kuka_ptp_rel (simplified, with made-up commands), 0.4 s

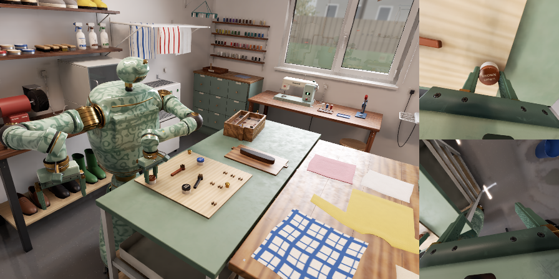R joints 132 81 -109 91 -130 128 -24, 432 -527 174, 1 0 -100, -21 -98 0, 110. L joints 93 -7 -92 90 118 -107 134, 377 -114 33, 0 0 -100, 4 -100 0, 41. Torso joints 286. Base. Camera 1227 -817 757, -54 73 -42, 78 62 7

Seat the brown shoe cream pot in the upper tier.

R: PTP_REL {A1 0.03, A2 -0.03, A3 0.02, A4 0.12, A5 -0.03, A6 0.07, A7 0.10}
L: PTP_REL {A1 4.48, A2 4.57, A3 1.11, A4 6.49, A5 4.70, A6 -0.77, A7 2.35}
L: GRIP(31.8)
